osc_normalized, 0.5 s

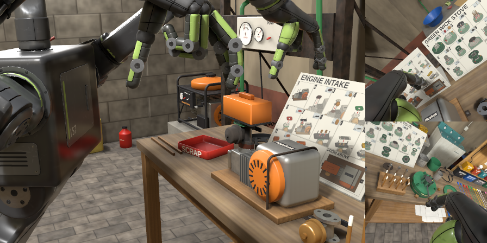R 350 -319 398, 0 0 -100, 100 0 0, 96, tips 15 -12 123, 23 106 124, 6 106 125, -10 40 67, -21 39 60. L 542 19 360, 1 10 -99, -84 -54 -6, 96, tips 15 12 123, 23 -106 124, 6 -106 125, -10 -40 66, -21 -39 60. Base. Camera 402 -804 474, -11 96 -26, 99 10 -4

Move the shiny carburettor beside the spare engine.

[0.000, 0.000, 0.000, 0.000, 0.000, 0.000, -1.00, 0.000, 0.000, 0.000, 0.000, 0.000, 0.000, 0.000, 0.000, 0.000, 0.000, 0.000, 0.000, 0.000, 0.000, 0.000, 0.077, -0.053, -0.385, 0.000, 0.000, 0.000, -1.00, 0.000, 0.000, 0.000, 0.000, 0.000, 0.000, 0.000, 0.000, 0.000, 0.000, 0.000, 0.000, 0.000, 0.000, 0.000, 0.000, 0.000, 0.000]
